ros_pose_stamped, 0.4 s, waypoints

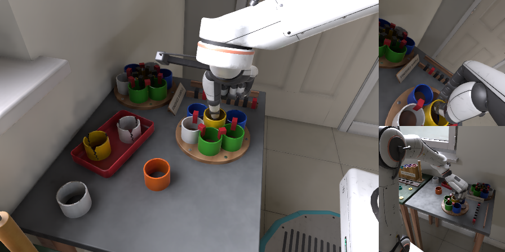R 548 -53 67, -1 -6 -100, 11 -99 6, 0, tips 21 57 176, 23 75 178, 9 64 89, -15 61 80, -31 59 72. Base. Camera 432 476 493, 25 -70 -67, -93 -37 5
pose: {position: {x: 0.5482, y: -0.0533, z: 0.0671}, orientation: {x: 0.998, y: 0.053, z: -0.006, w: 0.029}}
gripper: {position: 0.0000}
thumb: {thumb_x: 0.0213, thumb_y: 0.0567, thumb_z: 0.1761}
index: {index_x: 0.0233, index_y: 0.0748, index_z: 0.1782}
middle: {middle_x: 0.0089, middle_y: 0.0637, middle_z: 0.0894}
ring: {ring_x: -0.0147, ring_y: 0.0609, ring_z: 0.0796}
little: {little_x: -0.0312, little_y: 0.0591, little_z: 0.0722}
base: {forward: 0.0000, left: 0.0000, turn_left: 0.000}

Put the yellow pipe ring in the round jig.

pose: {position: {x: 0.5474, y: -0.0531, z: 0.0481}, orientation: {x: 0.998, y: 0.053, z: -0.005, w: 0.028}}
thumb: {thumb_x: 0.0233, thumb_y: 0.0713, thumb_z: 0.1707}
index: {index_x: 0.0258, index_y: 0.0603, index_z: 0.1728}
middle: {middle_x: 0.0089, middle_y: 0.0636, middle_z: 0.0891}
ring: {ring_x: -0.0150, ring_y: 0.0614, ring_z: 0.0792}
little: {little_x: -0.0301, little_y: 0.0585, little_z: 0.0730}
base: {forward: -0.0001, left: 0.0000, turn_left: 0.000}
